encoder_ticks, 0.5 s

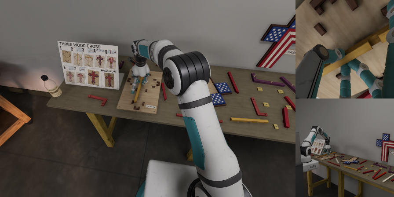R joints -30 47 70 1 60 122, 642 340 40, 3 3 -100, -3 -100 -3, 10, tips 0 -13 146, 95 -31 143, 6 11 145, -6 11 146, -94 -30 144. Torso joints 527. Base. Camera 16 200 705, 60 9 -80, 15 -99 0
1706,2585,2847,2055,2733,3431,10,0,-13,146,95,-31,143,6,11,145,-6,11,146,-94,-30,144,527,0,0,2048

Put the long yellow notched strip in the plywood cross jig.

1702,2537,2904,2056,2752,3425,16,0,18,121,93,-30,143,-4,-13,126,6,-16,125,-94,-30,143,527,0,0,2048
